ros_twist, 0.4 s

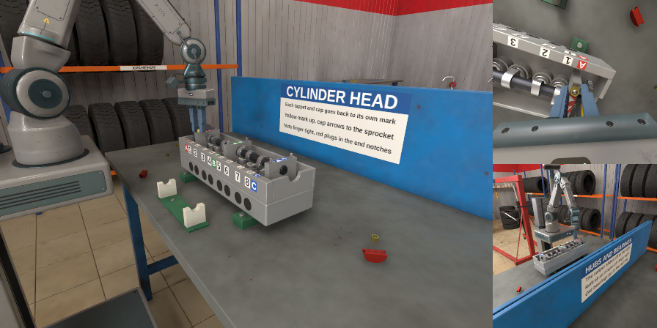R 451 -45 963, 1 0 -100, -40 92 0, 19. Base. Camera 78 -841 1156, 54 77 -34, 82 -57 -1

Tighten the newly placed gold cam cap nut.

twist: {linear: {x: -0.001, y: -0.002, z: 0.007}, angular: {x: 0.00, y: 0.00, z: 0.52}}
gripper: {position: 0.019}
cmd_vel: {linear: {x: 0.000, y: 0.000}, angular: {z: 0.000}}
